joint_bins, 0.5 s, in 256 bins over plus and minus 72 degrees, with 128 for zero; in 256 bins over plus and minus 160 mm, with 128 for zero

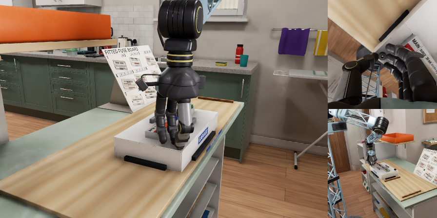R joints 65 107 55 118 -123 70 142, 507 -48 96, 0 -1 -100, 22 -98 1, 19, tips 0 -22 176, 30 16 177, 0 20 179, -30 16 178. Torso joints 960. Camera 584 564 352, -7 -96 -29, -100 7 2

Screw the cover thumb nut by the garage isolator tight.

124 121 126 129 132 123 103 36 128 124 129 128 129 128 128 134 130 128 129 128 129
